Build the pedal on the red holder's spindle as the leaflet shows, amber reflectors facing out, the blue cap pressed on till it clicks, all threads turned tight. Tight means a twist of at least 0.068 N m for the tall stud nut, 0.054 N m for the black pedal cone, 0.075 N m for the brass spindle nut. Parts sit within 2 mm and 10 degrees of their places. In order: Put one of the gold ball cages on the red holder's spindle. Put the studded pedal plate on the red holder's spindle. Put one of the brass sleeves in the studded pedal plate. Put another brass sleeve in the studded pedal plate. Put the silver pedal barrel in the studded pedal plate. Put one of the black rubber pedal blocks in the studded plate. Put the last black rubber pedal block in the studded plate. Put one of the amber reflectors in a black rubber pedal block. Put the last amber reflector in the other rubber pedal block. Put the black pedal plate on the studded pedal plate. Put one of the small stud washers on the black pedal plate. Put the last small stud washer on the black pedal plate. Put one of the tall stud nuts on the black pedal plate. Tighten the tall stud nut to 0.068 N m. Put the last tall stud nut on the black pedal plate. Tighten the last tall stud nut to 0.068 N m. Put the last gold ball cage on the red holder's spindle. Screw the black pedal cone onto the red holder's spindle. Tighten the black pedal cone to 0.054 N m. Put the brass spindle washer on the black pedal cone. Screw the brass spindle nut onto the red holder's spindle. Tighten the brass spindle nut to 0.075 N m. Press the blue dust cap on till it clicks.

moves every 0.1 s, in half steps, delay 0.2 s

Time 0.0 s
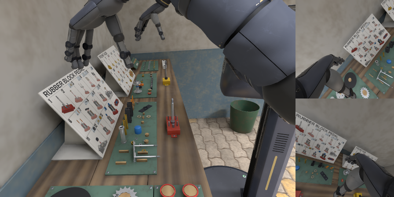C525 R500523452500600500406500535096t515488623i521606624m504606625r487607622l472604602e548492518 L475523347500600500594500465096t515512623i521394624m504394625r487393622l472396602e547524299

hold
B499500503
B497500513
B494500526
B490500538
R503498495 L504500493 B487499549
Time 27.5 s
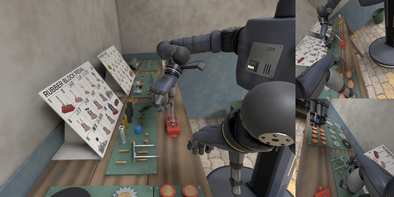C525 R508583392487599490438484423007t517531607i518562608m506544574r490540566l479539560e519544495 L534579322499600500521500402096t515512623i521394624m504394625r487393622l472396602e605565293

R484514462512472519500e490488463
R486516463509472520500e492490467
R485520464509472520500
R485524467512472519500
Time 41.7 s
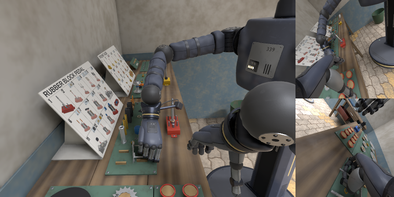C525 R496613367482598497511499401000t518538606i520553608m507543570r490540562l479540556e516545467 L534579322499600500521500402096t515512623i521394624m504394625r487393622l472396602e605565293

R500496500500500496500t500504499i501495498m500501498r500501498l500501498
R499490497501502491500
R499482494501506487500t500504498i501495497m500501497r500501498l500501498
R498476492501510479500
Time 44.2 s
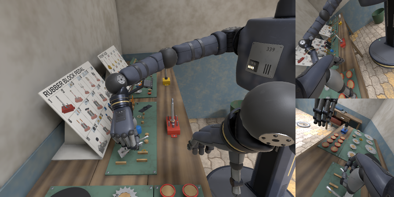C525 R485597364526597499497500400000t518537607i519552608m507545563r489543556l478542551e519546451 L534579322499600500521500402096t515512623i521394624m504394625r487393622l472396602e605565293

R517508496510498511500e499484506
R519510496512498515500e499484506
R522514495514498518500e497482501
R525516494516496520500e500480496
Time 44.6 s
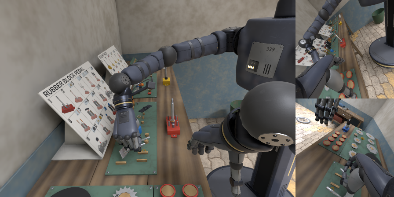C525 R488599364519598505498506400000t518537607i519552608m507545563r489543556l478542551e518543452 L534579322499600500521500402096t515512623i521394624m504394625r487393622l472396602e605565293

R525516494515496521500e500478493
R524518496517496522500e501474487
R523520498518498521500
R519520496518498521500
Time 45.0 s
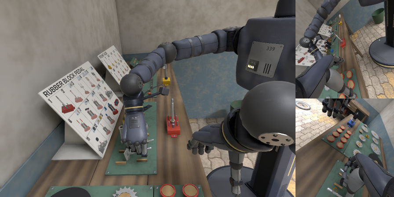C525 R491602363506599515498515401000t518537607i519552608m507545563r489543556l478542551e518540451 L534579322499600500521500402096t515512623i521394624m504394625r487393622l472396602e605565293

R518520497518496521500
R515518498514496518500
R513514499511498516500
R510514499510498514500
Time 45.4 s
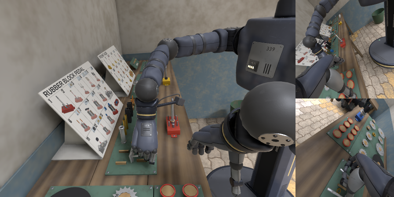C525 R496607363488595530497530405000t518537607i519552608m507545563r489543556l478542551e519535445 L534579322499600500521500402096t515512623i521394624m504394625r487393622l472396602e605565293

R509512501511498512500
R506508499508498510500
R503504499504500505500
R502502501
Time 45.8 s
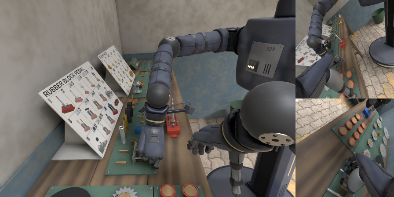C525 R497610363478590537495537407000t518537607i519553608m507545563r489543556l478542551e521534442 L534579322499600500521500402096t515512623i521394624m504394625r487393622l472396602e605565293

hold
hold
hold
hold
R503500499
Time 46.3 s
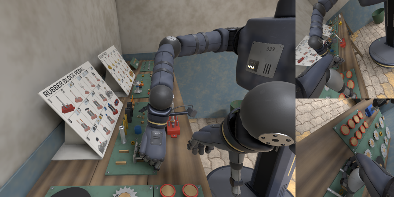C525 R497611363477590538495538408000t518537607i519552608m507545563r489543556l478542551e521534441 L534579322499600500521500402096t515512623i521394624m504394625r487393622l472396602e605565293

R504500500t500504498i500496498
Rt500501499i500499499
Rt500499500i500501500
Rt500498500i500502500
Rt500496500i500504500
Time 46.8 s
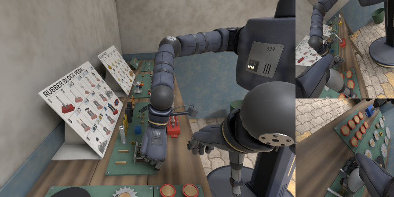C525 R498611363477590538495538408000t517536607i519553608m507545563r489543556l478542551e521534441 L534579322499600500521500402096t515512623i521394624m504394625r487393622l472396602e605565293

Rt500493500i499509500m500499502r500499502l500499501
Rt500497500m500499506l501498503
Rr500498506l501498506
R500500500497500501500m499500506r500499504l500499504
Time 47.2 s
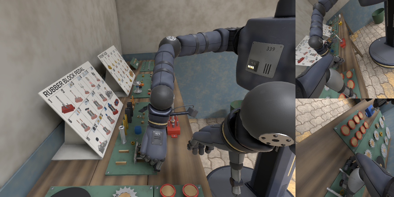C525 R498611363477590538495538408005t518531607i519559608m507544564r490542557l478542552e521534441 L534579322499600500521500402096t515512623i521394624m504394625r487393622l472396602e605565293

R499498502486500500500m499500505
R500498504472500499500m500500504r500500502l500500502
R499500506466500498500e481502561
R499500506466500498500m500500502r500500502
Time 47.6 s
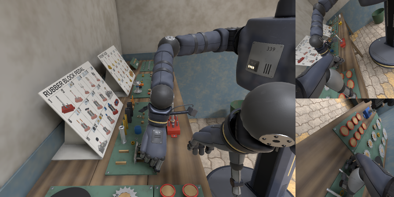C525 R498611363477593528495528404006t517532607i518562608m506543572r490541562l478540556e519534447 L534579322499600500521500402096t515512623i521394624m504394625r487393622l472396602e605565293

R500498504466502498500r500500502l501500501
R501500503467502496500r500500502l501500501
R501504503480500497500r500500502
R498508503l500500501
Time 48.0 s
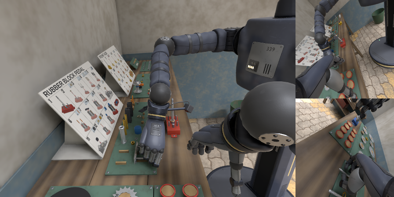C525 R498611363479598504494503400006t518532607i518562608m506543574r490540565l479540558e516536460 L534579322499600500521500402096t515512623i521394624m504394625r487393622l472396602e605565293

R497508501l500499501
R497508501500500500500
R498508499
R497508501
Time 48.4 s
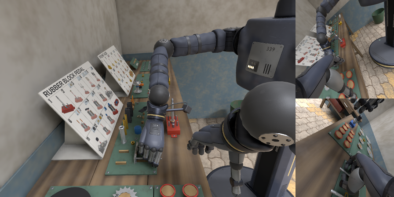C525 R497612363479598502494500400006t518532607i518562608m506543574r490540566l478539559e516538461 L534579322499600500521500402096t515512623i521394624m504394625r487393622l472396602e605565293

hold
R499502502
Rt500504500i500496500
Rt500505500i500495500
Ri500495500
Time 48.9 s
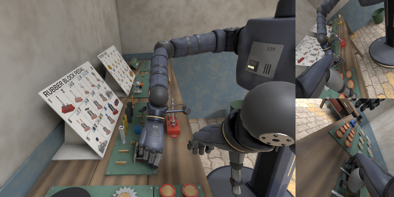C525 R497613363479598501494500400006t518532607i518562608m506543574r490540566l478539560e516539461 L534579322499600500521500402096t515512623i521394624m504394625r487393622l472396602e605565293

Ri500497500
hold
R500502500t500501499
Rt500498499i500498500
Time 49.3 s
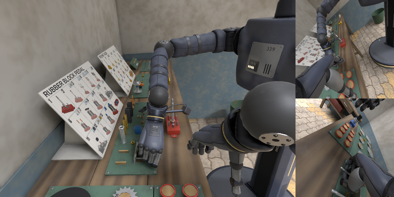C525 R497613363479598501494500400000t517537607i518557608m506543574r490540566l478539560e516539461 L534579322499600500521500402096t515512623i521394624m504394625r487393622l472396602e605565293

Rt501501498i501496499m500500498r500500498l501501498
Rt501502498i501495498m500500497r500500497
Rt501503498m500500497l501501497
Rt500503499i500497499m500500497r500500497
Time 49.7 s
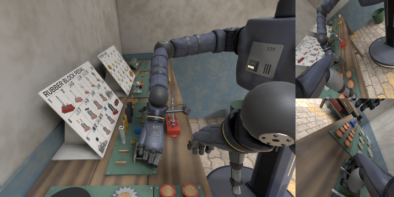C525 R497613363479598501494500400000t518537605i519555607m506543573r490540564l479540558e516539461 L534579322499600500521500402096t515512623i521394624m504394625r487393622l472396602e605565293

Rm500500497r500500497l500500498
Rt500501500i500499500m500500497l500500498
Rm500500497r500501497l500500498
Rm500501498r500501498
Rr500501499
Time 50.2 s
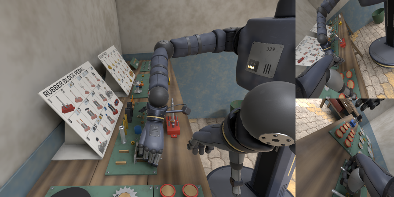C525 R497613363479598501494500400000t518537605i519554607m506543568r490541560l479540555e516539461 L534579322499600500521500402096t515512623i521394624m504394625r487393622l472396602e605565293

R500496500498500499500
R499492502499500497500
R496482502500500493500
R493474500500500488500
R491470499500500486500
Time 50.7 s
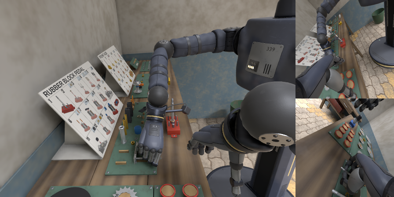C525 R497612363481598501494500400000t518537605i519554607m506544567r490541559l479540554e516539462 L534579322499600500521500402096t515512623i521394624m504394625r487393622l472396602e605565293

R488470500498500485500
R483472501498500485500
R480474502500500486500
R478476501500500486500m500500501r500500501l500500501
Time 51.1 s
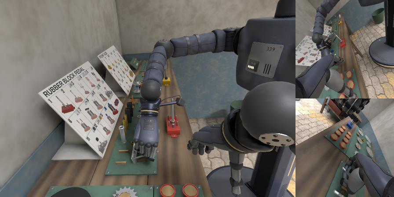C525 R495606363492600500494500400000t518537605i519554607m506544567r490541559l479540554e516539462 L534579322499600500521500402096t515512623i521394624m504394625r487393622l472396602e605565293

R478480501500500486500
R478486501500500488500
R481488500499500490500i500499500
R483490501498500492500
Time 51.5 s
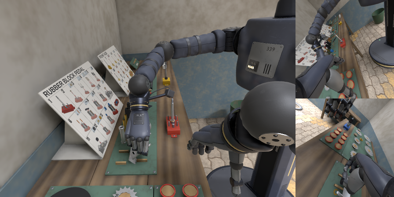C525 R490601363503600500494500400000t518537605i519554607m506544568r490541560l478540555e516541460 L534579322499600500521500402096t515512623i521394624m504394625r487393622l472396602e605565293

R483494501500500493500t499500501i499503501m500500507r500499506l501499505
R483496501500500493500
R487496499500500493500i500502501
Rt500500501l500500501
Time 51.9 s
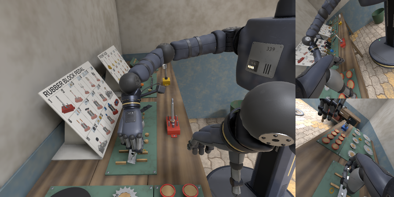C525 R487600363509600499495500400000t518538605i519555608m506544571r490540563l479539558e517543458 L534579323499600500521500402096t515512623i521394624m504394625r487393622l472396602e605565293

R500498500
Rt500498500i499502499
Rt500493500i499507500
hold
